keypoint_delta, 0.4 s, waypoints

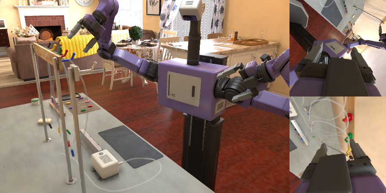R -282 141 1035, -59 70 -40, -58 -72 -39, 77. L 303 271 827, -63 54 56, -59 -80 11, 94. Base. Camera 674, 0 35 94, 100 0 0

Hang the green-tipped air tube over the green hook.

R564513544513513510491491495 L500500500499500501499500501 B500500500
